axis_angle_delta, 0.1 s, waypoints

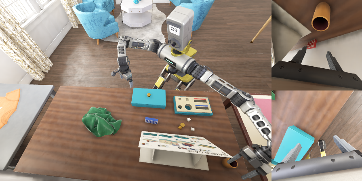R 472 -123 934, 0 0 -100, 0 -100 0, 110. L 402 701 916, 69 -11 -72, 15 99 0, 68. Base. Camera 776 415 1674, -33 -47 -82, -76 65 -6

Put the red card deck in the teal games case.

left position: 2.5 -0.4 -1.1
base: 0.0 0.0 0.0
